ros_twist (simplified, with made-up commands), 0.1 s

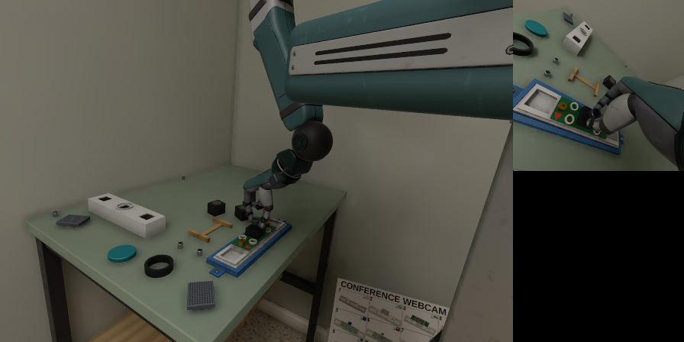R 348 61 862, 2 -2 -100, 98 19 1, 9, tips 14 30 125, 15 63 125, 7 43 70. Base. Camera -107 387 1133, 79 -55 -26, -55 -83 8

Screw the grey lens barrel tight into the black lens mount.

twist: {linear: {x: -0.003, y: -0.004, z: -0.010}, angular: {x: 1.30, y: -0.21, z: -1.77}}
gripper: {position: 0.000}
thumb: {thumb_x: 0.000, thumb_y: 0.000, thumb_z: 0.000}
index: {index_x: 0.000, index_y: 0.000, index_z: 0.000}
middle: {middle_x: 0.000, middle_y: 0.000, middle_z: -0.015}
cmd_vel: {linear: {x: 0.000, y: 0.000}, angular: {z: 0.00}}
